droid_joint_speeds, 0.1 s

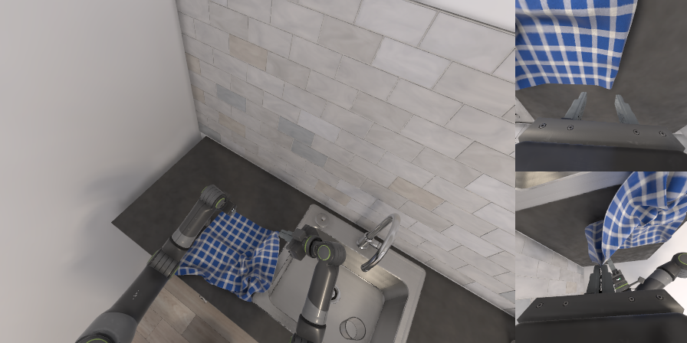R joints 61 0 62 52 -93 -51, 679 50 363, 11 76 -64, -99 14 0, 2. L joints 46 22 77 21 -103 6, 685 312 259, 34 0 -94, 0 100 0, 52. Torso joints 760. Camera 313 -25 1267, 49 28 -83, 56 -83 6

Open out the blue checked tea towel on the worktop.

[0.01, 0.01, -0.03, 0.01, 0.01, -0.01, 1.00, -0.05, -0.32, -0.43, -0.33, 0.46, -0.08, 0.55, -0.001]
